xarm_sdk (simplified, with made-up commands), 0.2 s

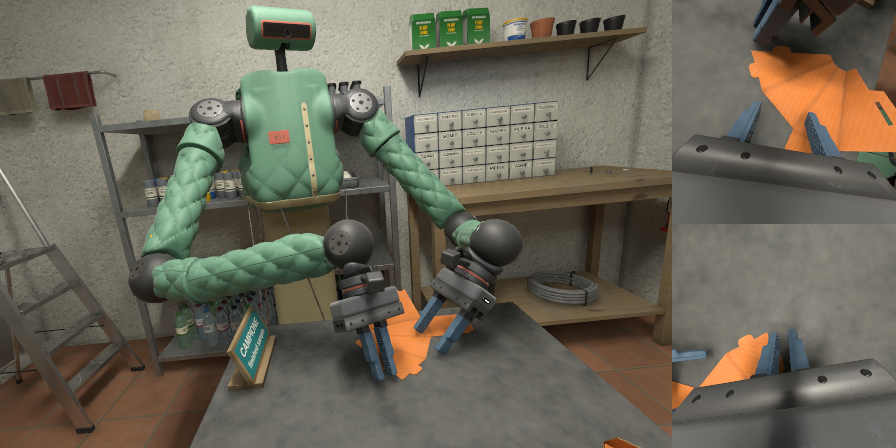R 825 39 781, 47 8 -88, 27 -96 6, 14. L 761 156 776, 6 -67 -74, -100 -9 0, 62. Camera 1266 -100 1134, -96 18 -23, 21 97 -10
right.set_servo_cartesian([825.3, 39.2, 780.6, 176.1, -28.2, 17.8])
right.set_gripper_position(107)
left.set_servo_cartesian([761.5, 155.7, 776.5, 179.8, -42.4, -84.9])
left.set_gripper_position(478)

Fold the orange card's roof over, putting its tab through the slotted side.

right.set_servo_cartesian([825.6, 38.9, 775.7, 176.2, -28.1, 17.8])
left.set_servo_cartesian([760.4, 154.5, 772.1, 180.2, -42.1, -85.2])
left.set_gripper_position(479)
